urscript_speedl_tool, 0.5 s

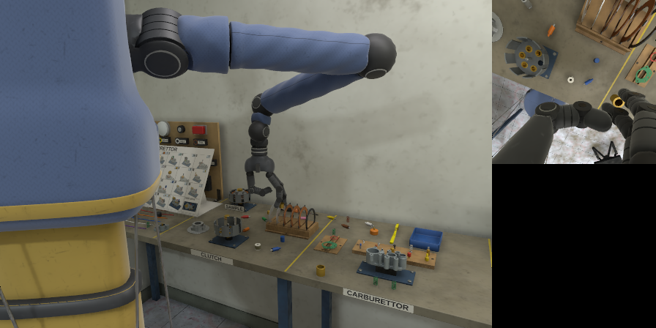R 34 437 1277, -2 100 -1, 98 2 -18, 21, tips 0 32 124, 15 88 177, -15 63 178. Base. Camera 632, -1 22 97, 100 4 0

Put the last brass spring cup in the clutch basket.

speedl(in_tool([0.039, -0.228, 0.007, -0.01, -0.02, -0.33]), a=5)
rq_move(218)
set_thumb([0.000, 0.000, 0.000])
set_index([0.000, 0.000, 0.000])
set_middle([0.000, 0.000, 0.000])
set_base([0.000, 0.000, 0.000])
